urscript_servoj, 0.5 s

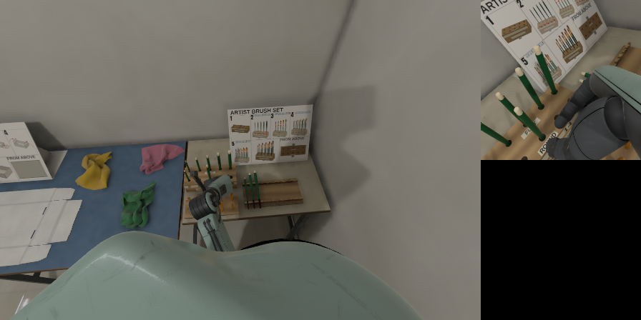R joints -67 -8 118 -27 -73 107, 342 419 914, 9 70 -71, 91 -35 -23, 6, tips 19 38 149, 21 75 150, 8 52 89, -14 49 80. Torso joints 707. Base. Head 40 54. Camera 86 47 1677, 45 37 -81, 64 -77 0
servoj([-1.1701, -0.1413, 2.0556, -0.4700, -1.2774, 1.8689])
rq_move(241)
set_thumb([0.019, 0.038, 0.149])
set_index([0.021, 0.075, 0.150])
set_middle([0.008, 0.052, 0.089])
set_ring([-0.014, 0.049, 0.080])
set_torso([0.707])
set_base([0.000, 0.000, 0.0000])
set_head([0.6919, 0.9511])

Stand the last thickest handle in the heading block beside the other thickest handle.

servoj([-0.8564, 0.0044, 2.1218, -0.1989, -1.7319, 1.4392])
set_index([0.021, 0.074, 0.150])
set_middle([0.007, 0.052, 0.089])
set_base([0.000, 0.000, -0.0005])
set_head([0.6895, 0.9512])
